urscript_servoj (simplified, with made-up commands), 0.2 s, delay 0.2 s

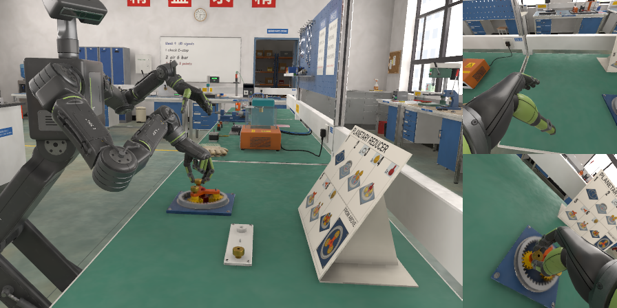R joints 42 37 -57 127 21 -99 70, 434 -130 72, 2 2 -100, 99 -13 2, 18, tips 15 29 124, 24 61 126, 6 63 125, -10 43 56, -22 42 50. L joints 22 69 0 127 74 -73 62, 438 273 253, 12 -53 -84, -98 -21 -1, 96, tips 15 12 123, 21 -106 124, 4 -106 125, -13 -107 122, -28 -104 102. Torso joints 404. Base. Camera 399 -1332 399, 11 97 -20, 99 -11 2
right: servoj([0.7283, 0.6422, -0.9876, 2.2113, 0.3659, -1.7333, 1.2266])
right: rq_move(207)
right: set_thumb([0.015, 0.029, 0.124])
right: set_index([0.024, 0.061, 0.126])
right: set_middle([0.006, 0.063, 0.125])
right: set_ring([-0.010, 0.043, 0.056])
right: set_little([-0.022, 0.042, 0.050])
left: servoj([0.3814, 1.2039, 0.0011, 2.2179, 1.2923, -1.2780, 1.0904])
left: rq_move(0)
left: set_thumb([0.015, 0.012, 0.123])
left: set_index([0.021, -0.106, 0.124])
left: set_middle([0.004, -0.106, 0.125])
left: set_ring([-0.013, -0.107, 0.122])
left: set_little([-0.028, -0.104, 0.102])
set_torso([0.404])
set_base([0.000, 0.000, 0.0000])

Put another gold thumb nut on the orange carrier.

right: servoj([0.7277, 0.6423, -0.9866, 2.2109, 0.3676, -1.7335, 1.2260])
right: rq_move(169)
right: set_thumb([0.014, 0.022, 0.124])
right: set_index([0.025, 0.072, 0.125])
right: set_middle([0.006, 0.072, 0.125])
right: set_ring([-0.010, 0.042, 0.058])
right: set_little([-0.021, 0.041, 0.051])
left: servoj([0.3837, 1.2032, -0.0016, 2.2159, 1.2919, -1.2782, 1.0895])
